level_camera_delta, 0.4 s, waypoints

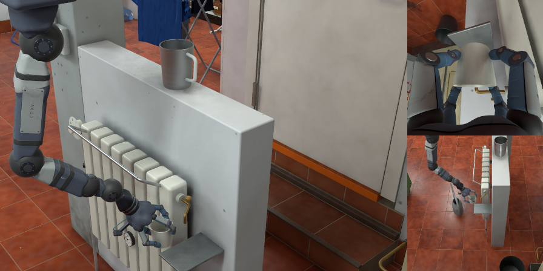R -124 1097 1392, 57 79 22, 27 -44 86, 73, tips 0 -45 147, 45 0 147, 0 44 146, -44 0 146. Base. Camera 1886, 1 47 88, 100 -1 0

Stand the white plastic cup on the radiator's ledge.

R500536499500500500485t500507499i490499498m500492498r509500499
